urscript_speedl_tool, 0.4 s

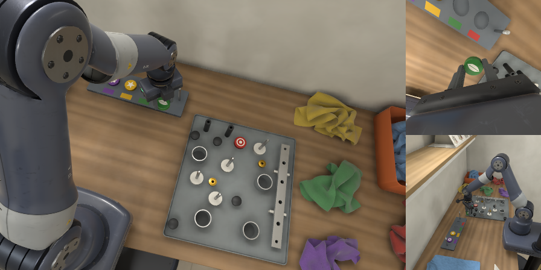R -54 670 381, 0 100 -1, 85 1 53, 42. Base. Camera 812, 10 92 38, 99 -11 0

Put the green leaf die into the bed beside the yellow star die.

speedl(in_tool([0.264, 0.009, 0.173, -0.02, 0.00, 0.04]), a=5)
rq_move(180)
set_base([0.000, 0.000, 0.000])
